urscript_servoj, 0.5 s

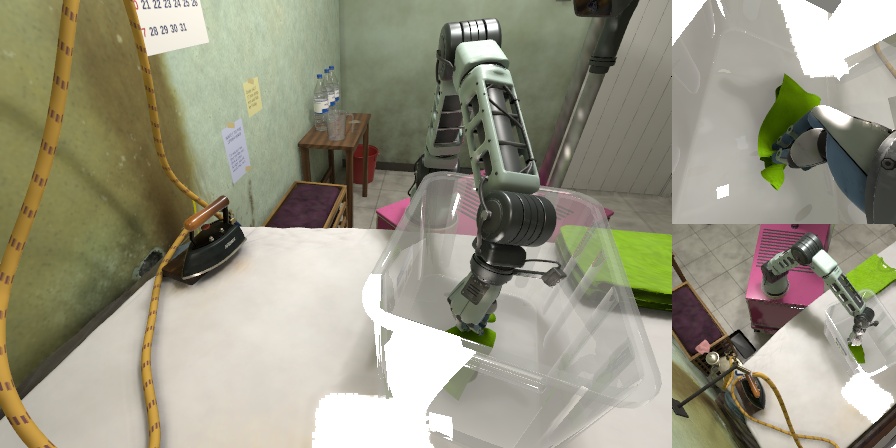R joints -45 25 10 96 -20 52 65, 659 430 831, -38 0 -92, 92 0 -38, 0, tips 12 35 105, 18 44 106, 2 43 106, -11 38 102, -23 40 92. Camera 1065 638 1327, -41 -72 -57, -86 52 -3
servoj([-0.7914, 0.4451, 0.1690, 1.6730, -0.3527, 0.9043, 1.1375])
rq_move(255)
set_thumb([0.012, 0.035, 0.105])
set_index([0.018, 0.044, 0.106])
set_middle([0.002, 0.043, 0.106])
set_ring([-0.011, 0.038, 0.102])
set_little([-0.023, 0.040, 0.092])

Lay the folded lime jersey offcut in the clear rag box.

servoj([-0.7839, 0.3801, 0.2030, 1.7312, -0.2997, 0.9315, 1.1035])
set_thumb([0.014, 0.052, 0.098])
set_index([0.017, 0.034, 0.102])
set_middle([0.003, 0.037, 0.103])
set_ring([-0.011, 0.039, 0.102])
set_little([-0.023, 0.041, 0.092])
